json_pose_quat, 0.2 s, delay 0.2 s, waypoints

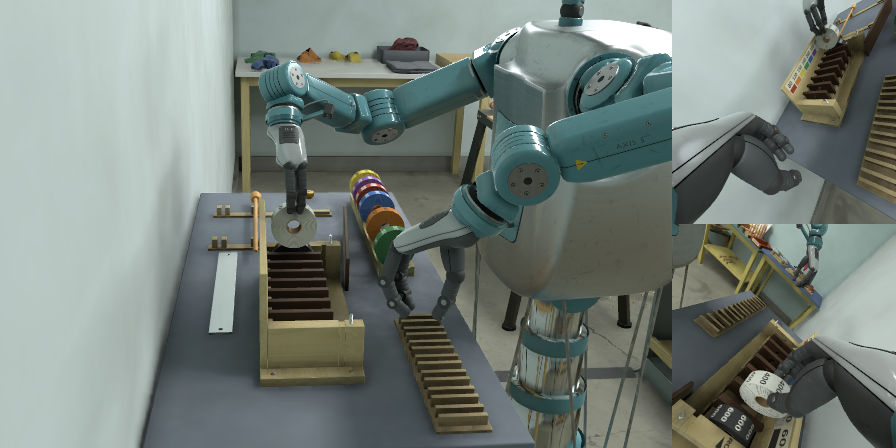R 492 -34 186, -1 0 -100, -2 100 0, 19, tips 15 29 124, 24 63 126, 7 63 126. L 350 424 204, 0 0 -100, -88 48 0, 24, tips 15 -27 124, 24 -66 125, 6 -67 126. Base. Camera 531 1236 601, -8 -94 -34, -100 8 3
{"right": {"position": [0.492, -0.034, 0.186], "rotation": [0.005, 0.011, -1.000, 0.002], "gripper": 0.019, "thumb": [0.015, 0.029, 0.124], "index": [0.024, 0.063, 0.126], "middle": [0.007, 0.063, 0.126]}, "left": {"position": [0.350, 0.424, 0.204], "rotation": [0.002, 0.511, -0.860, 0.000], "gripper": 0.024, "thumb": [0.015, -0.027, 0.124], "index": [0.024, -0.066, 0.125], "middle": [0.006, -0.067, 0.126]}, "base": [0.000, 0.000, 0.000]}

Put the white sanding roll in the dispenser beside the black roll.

{"right": {"position": [0.491, -0.033, 0.172], "rotation": [0.000, 0.011, -1.000, 0.001], "gripper": 0.004, "thumb": [0.016, 0.044, 0.120], "index": [0.023, 0.055, 0.124], "middle": [0.006, 0.055, 0.123]}, "left": {"rotation": [0.003, 0.510, -0.860, -0.001], "thumb": [0.015, -0.028, 0.124]}, "base": [0.000, 0.001, 0.000]}
